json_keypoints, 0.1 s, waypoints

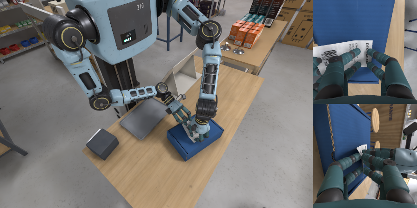R 393 32 923, 86 -3 -50, 49 -14 86, 0, tips 18 -15 130, 19 1 125, -19 1 125, -19 -11 128. L 467 11 892, 0 0 -100, 96 -26 -1, 14, tips 19 13 131, 19 -18 132, -19 -17 132, -19 13 131. Base. Camera 598 -384 1566, -48 47 -74, 74 67 -6
{"right": {"points": [289.5, 35.1, 983.3, 388.3, 33.3, 914.4, 398.1, 30.6, 931.6], "thumb": [18.1, -15.0, 129.6], "index": [18.6, 0.7, 125.3], "middle": [-18.6, 1.3, 124.9], "ring": [-18.6, -11.5, 128.1]}, "left": {"points": [467.2, 11.0, 1012.3, 483.0, 6.9, 892.2, 450.2, 15.8, 892.3], "thumb": [18.5, 12.6, 131.1], "index": [18.6, -17.6, 132.2], "middle": [-18.6, -16.7, 132.1], "ring": [-18.6, 13.0, 131.0]}, "base": [0.0, 0.0, 0.000]}

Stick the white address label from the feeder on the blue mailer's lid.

{"right": {"points": [277.0, 37.0, 999.3, 375.7, 38.2, 930.5, 385.7, 35.4, 947.6], "thumb": [18.7, -8.0, 127.1], "index": [18.6, -2.3, 124.4], "middle": [-18.6, -0.8, 124.5], "ring": [-18.6, -1.4, 124.0]}, "left": {"points": [466.8, 12.4, 1000.0, 490.1, 5.6, 879.8, 441.4, 19.0, 880.2], "thumb": [18.3, 26.8, 134.8], "index": [18.6, -18.7, 133.5], "middle": [-18.6, -19.3, 133.3], "ring": [-18.6, 27.1, 135.1]}, "base": [-0.1, -0.1, -0.001]}
